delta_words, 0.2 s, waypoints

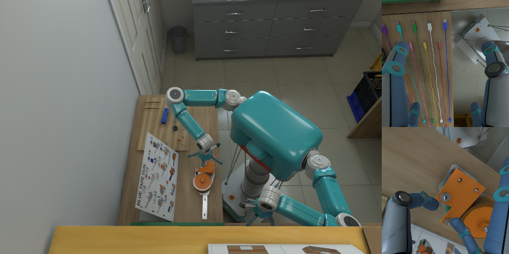R 10 1371 669, 0 100 1, -26 1 -96, 29, tips 0 -21 111, 94 0 110, 0 21 111, -95 0 110. L 239 1171 309, 0 100 0, -66 0 75, 126, tips 0 73 123, 73 0 123, 0 -73 123, -73 0 123. Camera 1476, -4 83 55, 100 5 0

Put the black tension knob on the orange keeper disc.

R down 1 tipaway 0 open 61t500462514i483500511m500536514r518500511 L up 1 tipaway 0
